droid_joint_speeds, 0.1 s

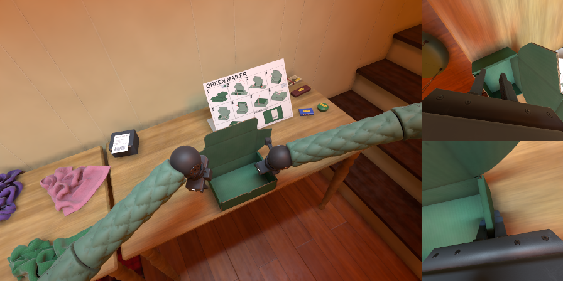R joints 69 55 -106 112 36 -57 -101, 712 -273 808, 44 0 -90, -1 -100 -1, 9. L joints 51 32 -67 114 54 -86 -54, 680 -8 945, 17 -23 -96, 79 -55 28, 31. Torso joints 801. Base. Camera 239 73 1659, 64 -18 -75, -39 -92 -11

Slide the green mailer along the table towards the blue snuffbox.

[0.18, 0.23, -0.17, -0.20, 0.21, 0.37, -0.31, 1.00, -0.11, -0.42, 0.40, -0.41, 0.39, -0.10, 1.15, 0.72, -0.004, 0.000, 0.000, 0.00]
